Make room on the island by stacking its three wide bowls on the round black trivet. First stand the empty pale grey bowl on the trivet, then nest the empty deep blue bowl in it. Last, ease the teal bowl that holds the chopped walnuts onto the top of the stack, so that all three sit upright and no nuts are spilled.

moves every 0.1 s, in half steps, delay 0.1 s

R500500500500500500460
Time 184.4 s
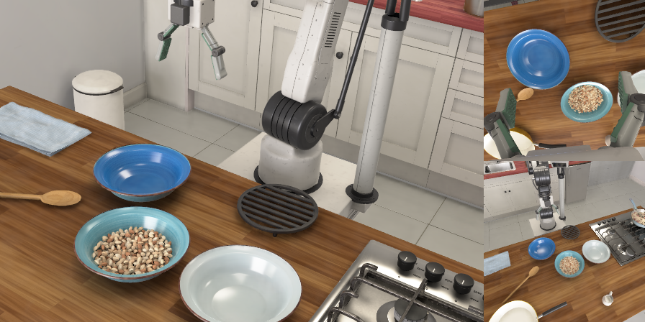C531 R479625555500600500585500447126e563581649

R501504496498502499460
R503510492498504496460
R505524479493510490460
R510540465488516482460
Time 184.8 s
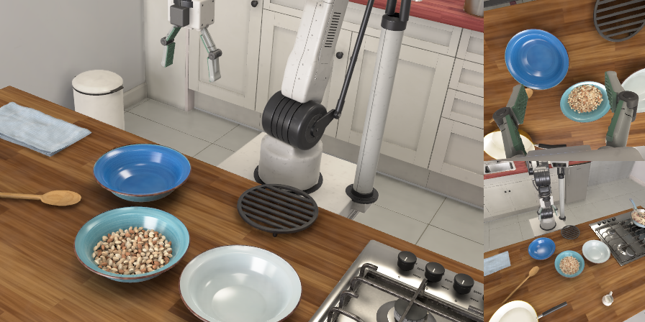C531 R479625554501600499584499446102e563581649

R514556449485522477460
R520570438480526473460
R523576430475528473470
R524580429474530471500
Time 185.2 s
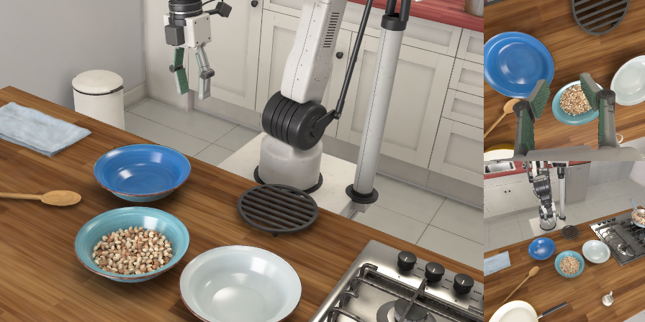C531 R482635546513599490576484437038e561580646

R525580424473530473500
R525582424473530473500
R526582423471530475500
R527584421469530475500
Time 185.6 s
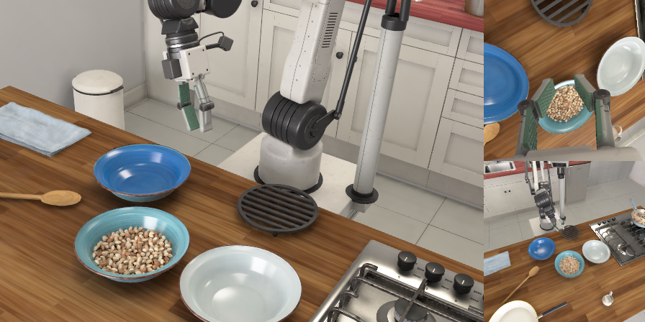C531 R485648533524593472560463429030e559580643

R528584419467530477500
R528584419466530478500
R529586418467530481500
R530586416466530483500
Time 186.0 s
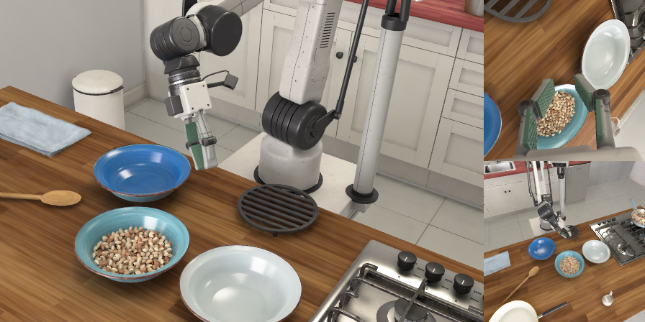C531 R490662520529583452542444429030e556579641

R531584419467530484500
R529578422467528484500
R524566436474524489500
R516548453479518492500
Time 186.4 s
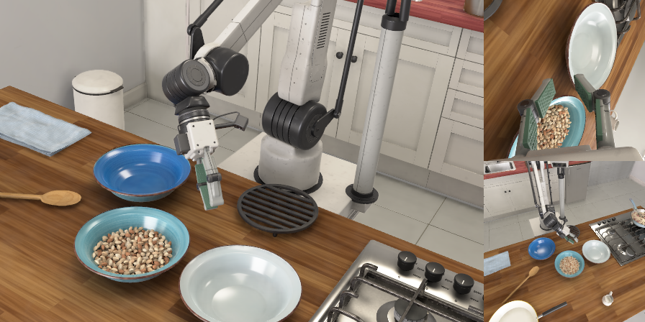C531 R494676507527570433525428435030e551578636

R511530471
hold
R502506494497502500500
hold
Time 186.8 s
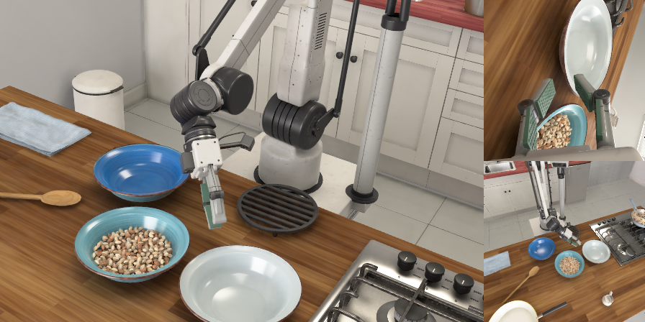C531 R496681502524564427520423439030e547577631

hold
hold
R504508491
R511516478
R517534456
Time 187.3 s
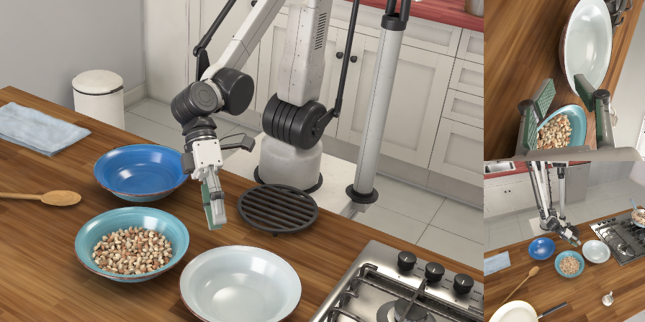C531 R496681502524564427520423439030e547577631

R523548440
R524554436
R521552443
R516542457
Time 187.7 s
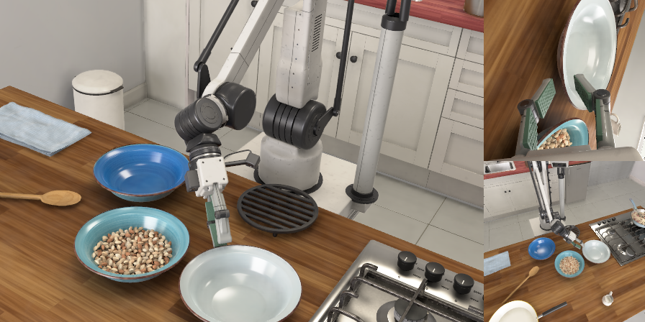C531 R499686495524564427520423439030e541577623

R511532471
hold
R502508494
hold
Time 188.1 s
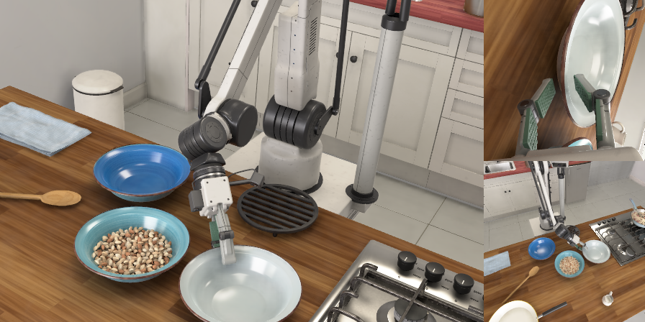C531 R502693488524564427520423440030e536578615

hold
R498500499500500500470
R500500500
hold
hold
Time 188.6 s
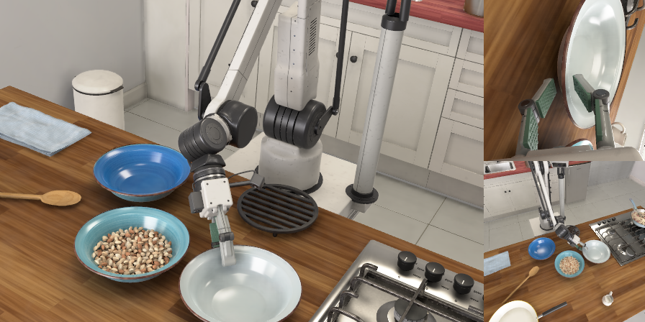C531 R502694487524564427520423439027e536578614

R500500500
hold
hold
R500494500
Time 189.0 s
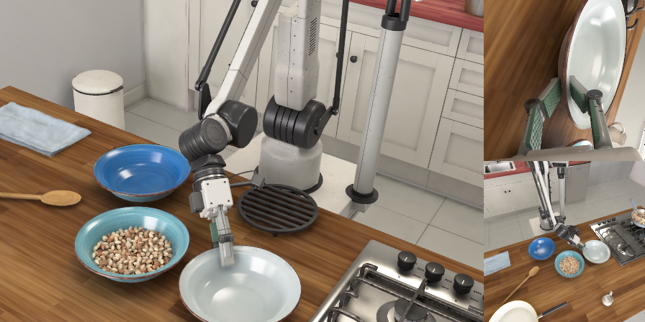C531 R502694487523564427520423439005e536578614

R500484500
R500468500
R500450500
R500436500
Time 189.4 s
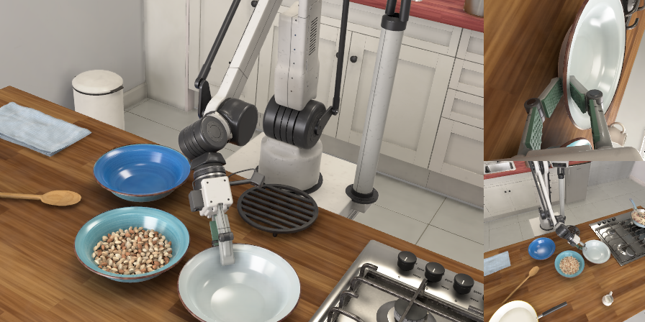C531 R502693487523565428520424438005e537578616

R499430502
R499440502
R500456500
R500474500
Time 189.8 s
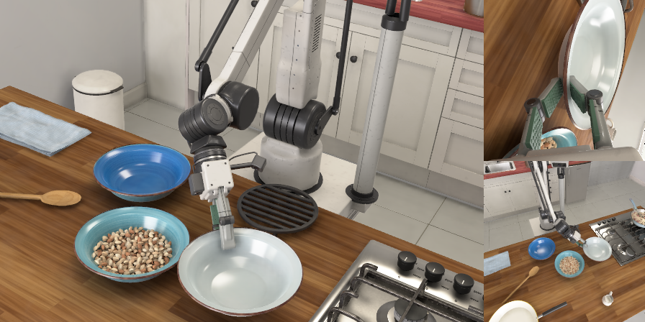C531 R501683487523565428520424438005e541577623

hold
hold
hold
hold
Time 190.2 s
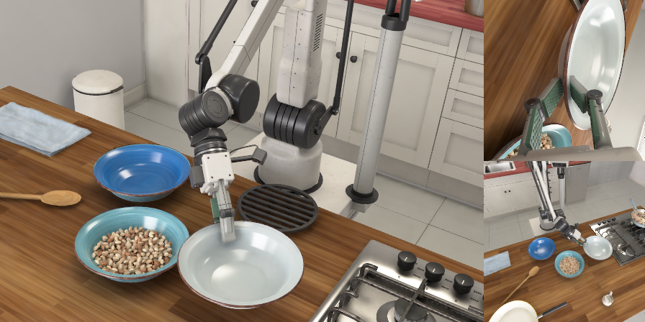C531 R501679487523565428520424438005e542577625

R502496511494498498500
R503494524494492498500
R507490549494484498500
R508488575497478498500
R514488601498470499500
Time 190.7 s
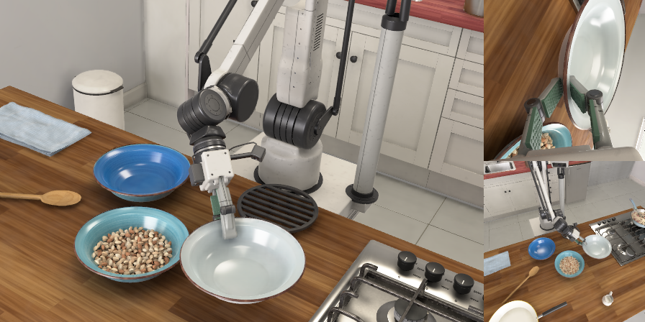C531 R502679491526564428522423440005e543577627

R517486620498466499500
R519488629497462500500
R518490633497460500500
R518494636498460499500
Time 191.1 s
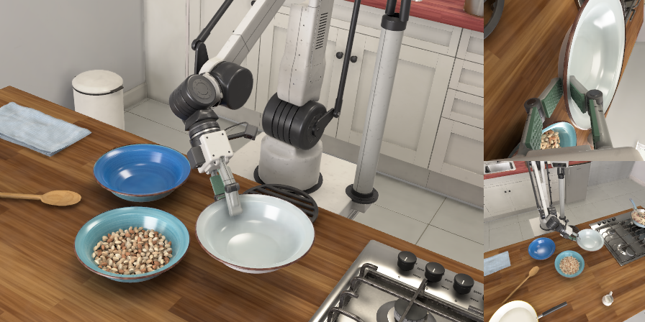C531 R504677508539564434533423445005e549578634

R518498636498460499500
R520502637498460499500
R520504634497460498500
R519508624500462497500
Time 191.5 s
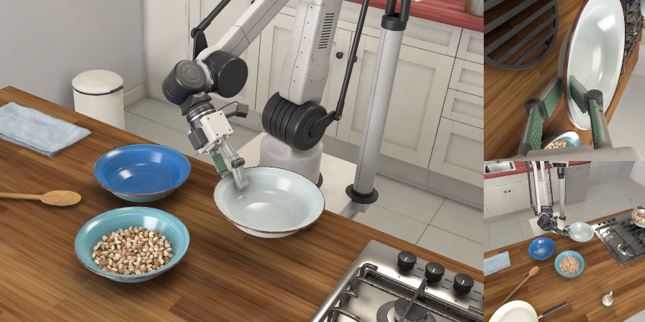C531 R507677530553564444545423454005e556579639

R517510610500466497500
R512510583500474497500
R508508557500482497500
R504504532
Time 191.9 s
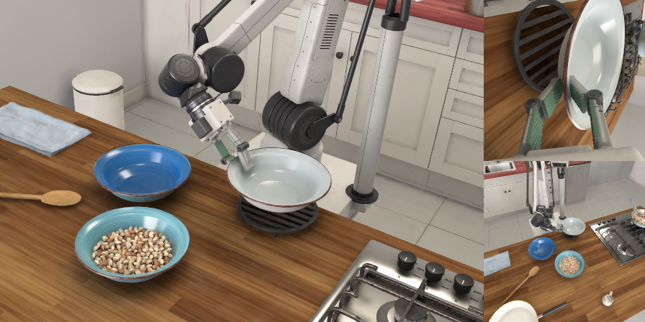C531 R510678547562564455552423463005e561579639

hold
hold
hold
hold
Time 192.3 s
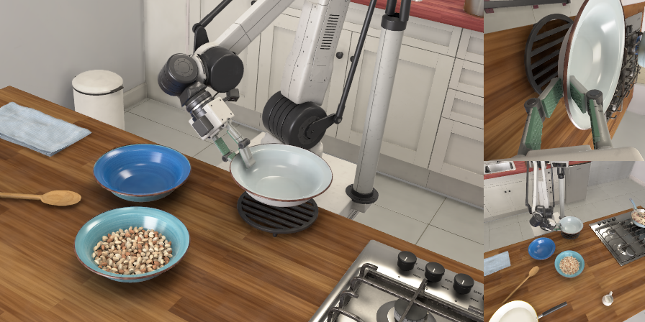C531 R511679552565564459554423466005e561579639

R502506501
R502514504498500496500
R502528504
R502538504
R500540503
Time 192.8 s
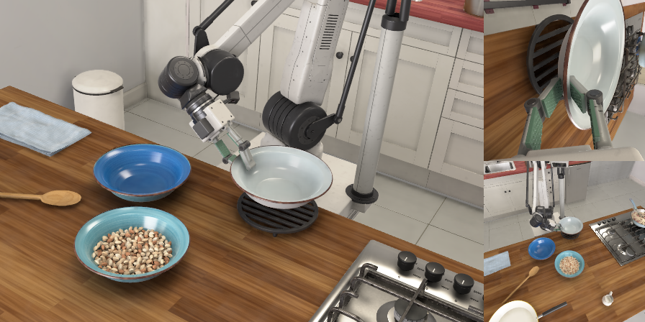C531 R511681553565564459554423466005e560579638

R500536503
R500526503
R500520500500500500524
R500512500
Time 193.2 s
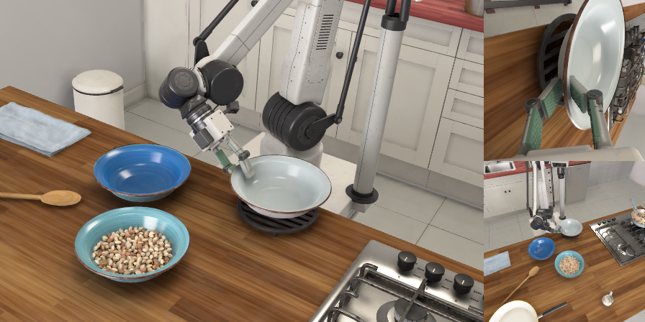C531 R511687553565564459554423466005e555578635

hold
hold
hold
hold
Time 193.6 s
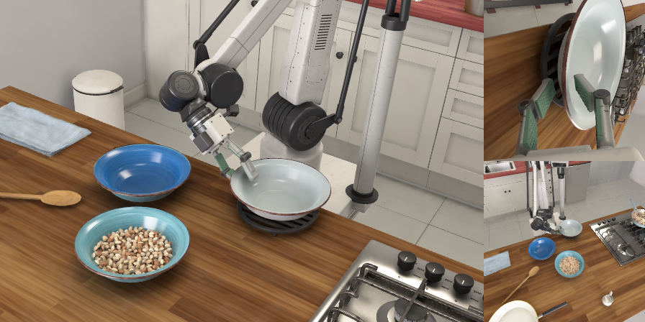C531 R511689553565564459554423466030e554578634

R499498502
R494490505
R486480510
R469462520
R453448528
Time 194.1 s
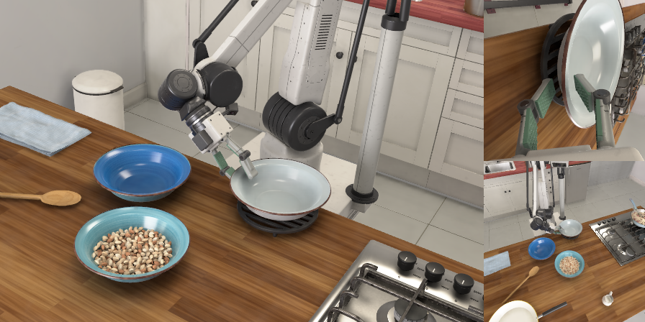C531 R511688554565564459554423466030e554578634

R443436535
R440434536
R453442528
R469456520
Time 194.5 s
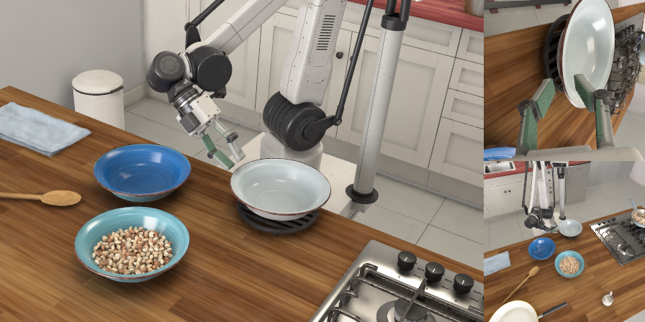C531 R502679559565564459554423466030e558579635

R485472511
hold
hold
hold
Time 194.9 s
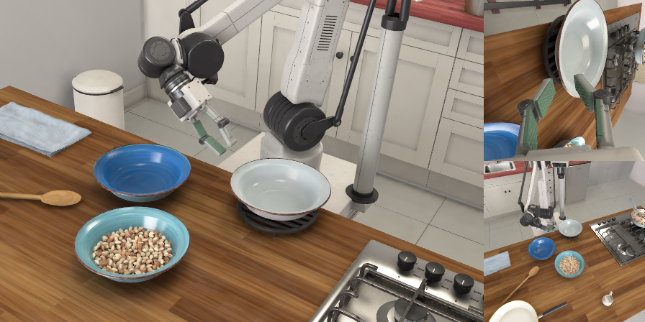C531 R498673561565564459554423466030e560579635

hold
B500497500
B500489500
B500477500
B500465500
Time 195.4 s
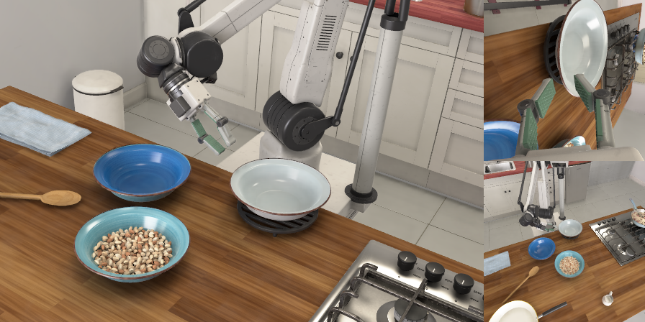C531 R497673562565564459554423466030e559579636

B500455500
B500446500
B500439500
B500434500
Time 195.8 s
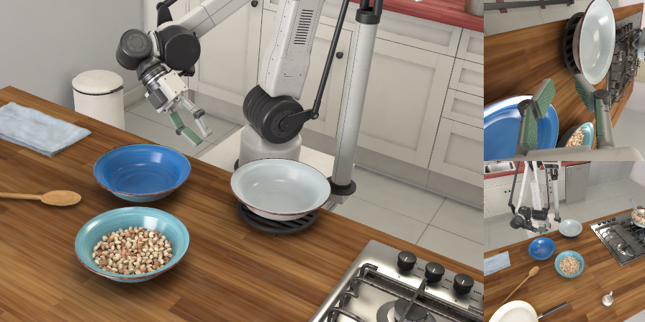C531 R482673572565564459554423466030e544579645

B499433500
B499433500
B500436499
B500440499
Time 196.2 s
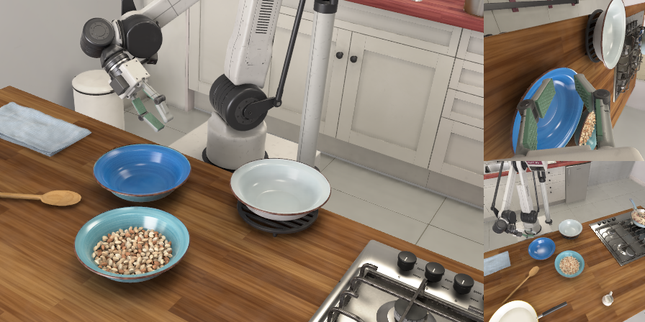C531 R458673587565564459554423466030e520579660

B500448500
B500457500
B500467500
B500478500
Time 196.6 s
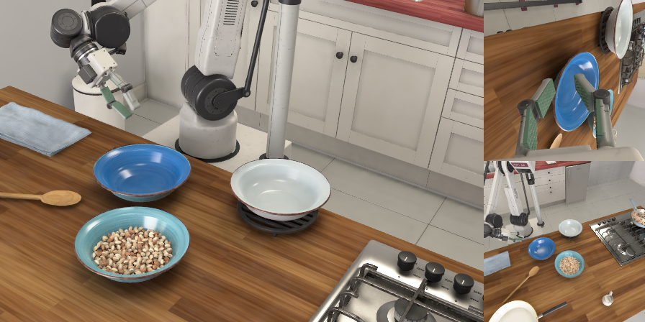C531 R439673599565563459554423466030e500579672

hold
hold
hold
hold
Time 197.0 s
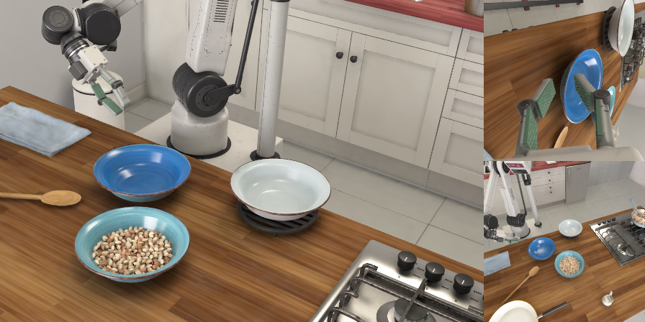C531 R434673602565564459554423466030e496579675

hold
hold
R492504494500502500500
R482508484500506500500
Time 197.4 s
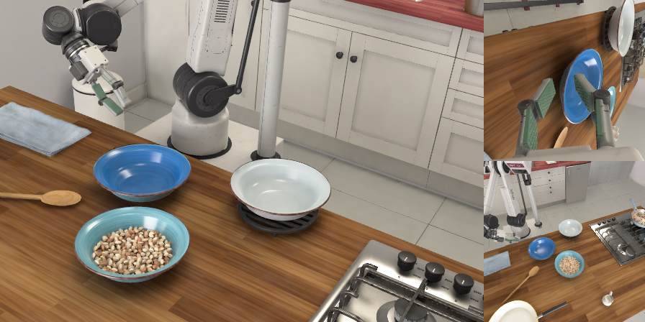C531 R434673602565564459554423466030e496579675

R468518462500512500500
R459524441500518500500
R457530423500520500500
R464528416500522500500
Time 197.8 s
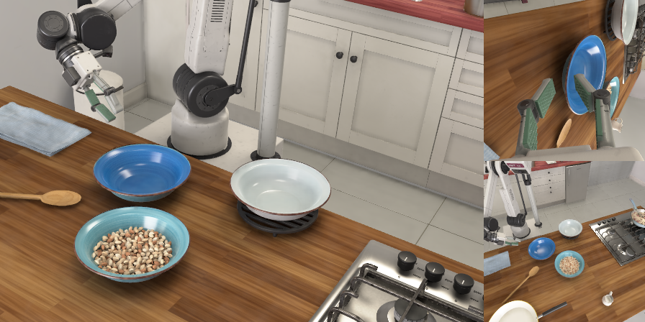C531 R430675597563564455552423463030e491578673

R475522428500518500500
R485516445500514500500
R492508470
R496504485
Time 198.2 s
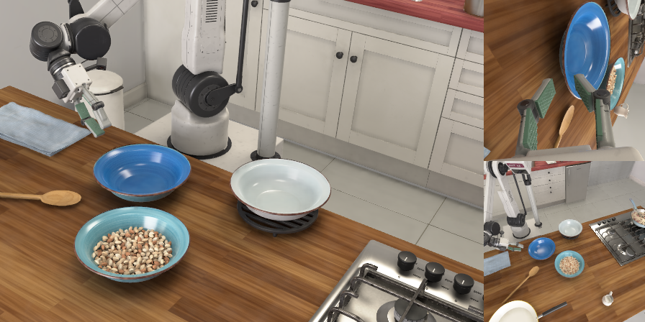C531 R425679585558563449547423458030e482577669

hold
hold
hold
hold
R507508493
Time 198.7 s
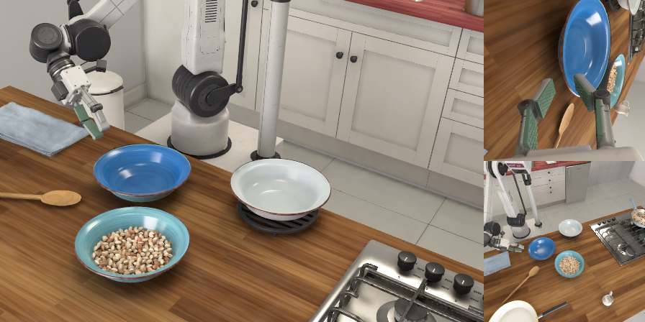C531 R425680583558563448547423457030e482577669

R518520486
R534540470
R547554458
R551558453
